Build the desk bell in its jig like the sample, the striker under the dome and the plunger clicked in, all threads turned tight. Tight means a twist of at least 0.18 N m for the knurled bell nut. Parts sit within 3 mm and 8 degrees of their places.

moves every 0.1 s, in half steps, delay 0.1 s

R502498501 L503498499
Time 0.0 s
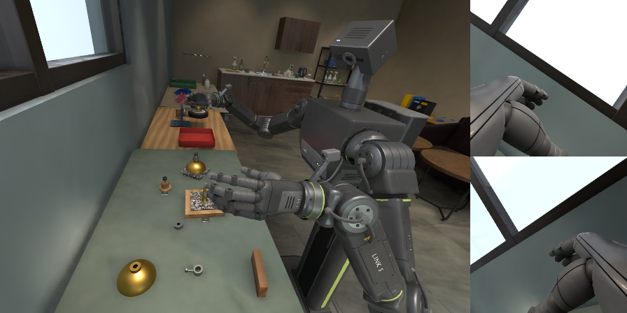C528 R471552465494514401404471502081t513490603i518589604m503590605r489590602l476588586e557593526 L504546326417507556556526579080t513510603i518411604m503411605r489410602l476412586e600609314

B499497506
B495489521
B491479539
L505496509 B488472550
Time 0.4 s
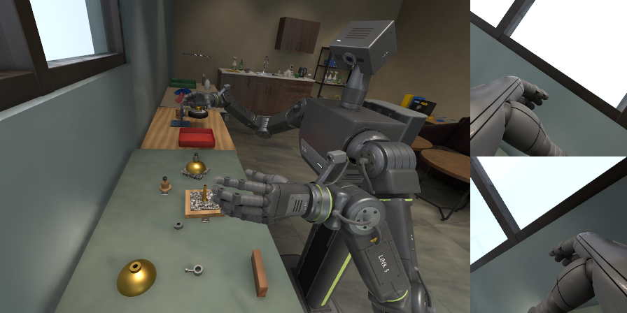C528 R470552462498515401404471498081t513490603i518589604m503590605r489590602l476588586e555593527 L509546324415507553553526581080t513510603i518411604m503411605r489410602l476412586e603609315

B488472551
B490477542
B494487525
R499500491
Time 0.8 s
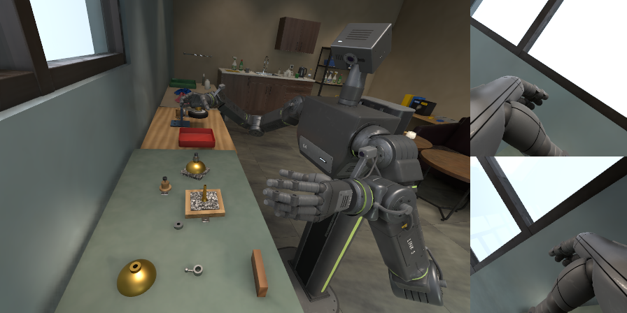C528 R469552456511514402405471485081t513490603i518589604m503590605r489590602l476588586e543593530 L526545325409508541541527587080t513510603i518411604m503411605r489410602l476412586e620609327

hold
hold
hold
hold
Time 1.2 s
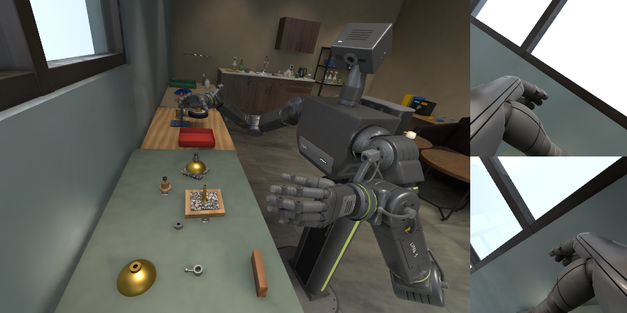C528 R468552454511515402405471485081t513490603i518589604m503590605r489590602l476588586e542593530 L526546323409508540541526587080t513510603i518411604m503411605r489410602l476412586e622609328

hold
hold
hold
hold
